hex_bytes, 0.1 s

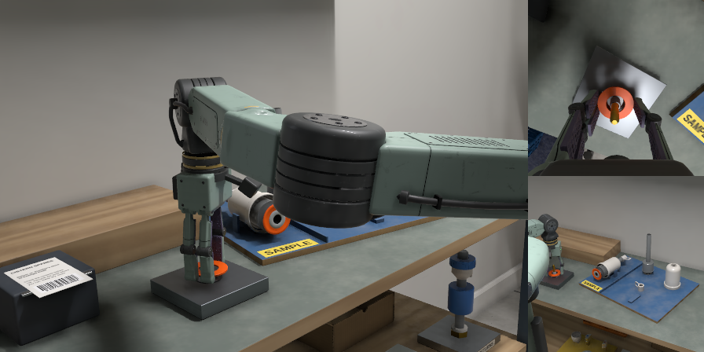R -98 371 888, -2 100 1, 34 0 94, 55. Camera 421, -1 26 97, 100 4 0

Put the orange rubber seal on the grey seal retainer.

8037FB81B80E7E88009FD
